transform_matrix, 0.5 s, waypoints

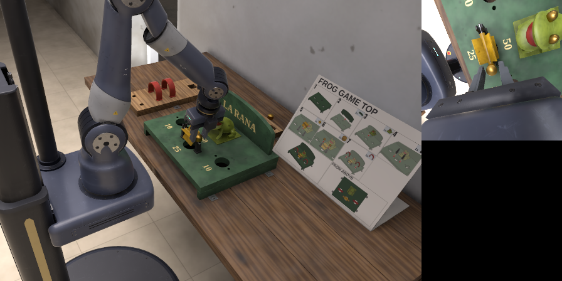R 358 -3 115, 0 27 -96, 100 0 0, 32. Base. Camera -185 -812 832, 47 65 -60, 83 -55 7
matrix: 0.001 1.000 -0.004 0.358 0.964 0.000 0.267 -0.003 0.267 -0.004 -0.964 0.115; gripper: 0.032
base: 0.000 0.000 0.000

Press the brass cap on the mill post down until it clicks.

matrix: 0.001 1.000 0.000 0.358 0.996 -0.001 0.092 -0.003 0.092 0.000 -0.996 0.127; gripper: 0.031
